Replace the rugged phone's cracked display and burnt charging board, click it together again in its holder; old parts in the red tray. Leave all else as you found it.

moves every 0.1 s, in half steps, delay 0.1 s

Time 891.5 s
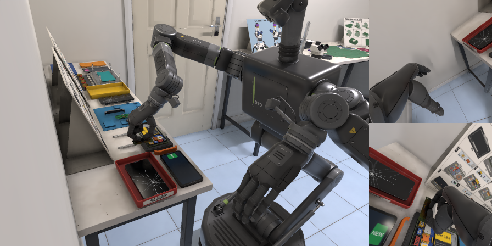C529 R471620433501600499408500461000t517535607i519555608m506545562r490543556l478542551e483551523 L546596349500600500586500552096t515512623i521394624m504394625r487393622l472396602e632585336

R512498385
R509498394
R510496409
R508498436
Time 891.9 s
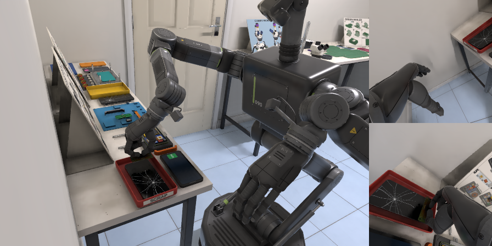C529 R473620411501600498408500461000t517535607i519555608m506545562r490543556l478542551e483552500 L546596348500600500586500552096t515512623i521394624m504394625r487393622l472396602e632585336

R506498458
R502500482496500500500
R501502494
hold
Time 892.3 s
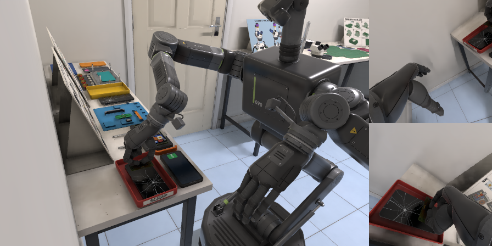C529 R474620403501600498408500460000t517535607i519555608m506545562r490543556l478542551e484553491 L546596349500600500586500552096t515512623i521394624m504394625r487393622l472396602e632585336

hold
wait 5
R500496504
hold
R500498504
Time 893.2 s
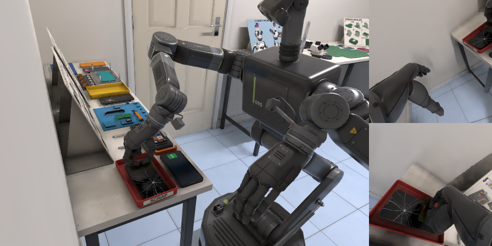C529 R474620403501600497408500461000t517535607i519555608m506545562r490543556l478542551e484553491 L546596349500600500586500552096t515512623i521394624m504394625r487393622l472396602e632585336

hold
hold
R501512506500498500500
R503524508500496500500
R503532510500494500500
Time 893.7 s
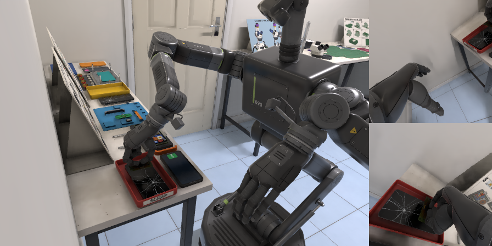C529 R474621403501600497408500460000t517535607i519555608m506545562r490543556l478542551e484553492 L546596349500600500586500552096t515512623i521394624m504394625r487393622l472396602e632585336

R503528508500494500500
R501522506
R500514504
R500506504
